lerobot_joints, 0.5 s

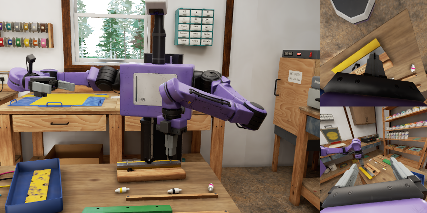R joints 135 93 50 110 154 64 -101, 482 -266 274, 32 95 -7, 95 -31 5, 94. L joints 65 37 119 111 22 140 165, 455 120 66, 0 0 -100, 45 89 0, 3. Torso joints 650. Camera 1385 232 413, -97 -16 -20, -17 99 2
{"right_j1.pos": 134.6, "right_j2.pos": 92.8, "right_j3.pos": 50.4, "right_j4.pos": 109.9, "right_j5.pos": 153.8, "right_j6.pos": 63.8, "right_j7.pos": -100.6, "right_grip.pos": 100, "left_j1.pos": 65.2, "left_j2.pos": 37.1, "left_j3.pos": 118.9, "left_j4.pos": 110.7, "left_j5.pos": 21.7, "left_j6.pos": 139.8, "left_j7.pos": 165.4, "left_grip.pos": 3, "t1.pos": 649.5}

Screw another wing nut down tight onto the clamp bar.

{"right_j1.pos": 134.6, "right_j2.pos": 92.8, "right_j3.pos": 50.4, "right_j4.pos": 109.9, "right_j5.pos": 153.8, "right_j6.pos": 63.8, "right_j7.pos": -100.6, "right_grip.pos": 100, "left_j1.pos": 66.3, "left_j2.pos": 38.0, "left_j3.pos": 116.6, "left_j4.pos": 110.5, "left_j5.pos": 25.2, "left_j6.pos": 135.9, "left_j7.pos": 153.1, "left_grip.pos": 0, "t1.pos": 649.5}
